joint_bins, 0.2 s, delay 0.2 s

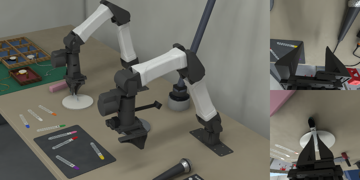R joints 1 14 111 54 78 -82, 379 -301 22, 2 21 -98, -99 11 1, 12. L joints 1 26 76 80 88 -3, 399 293 109, -2 -3 -100, 7 100 -4, 75. Camera 1101 1416 980, -47 -76 -45, -86 51 2

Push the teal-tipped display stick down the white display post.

128 128 129 127 128 128 100 128 128 128 128 128 128 255
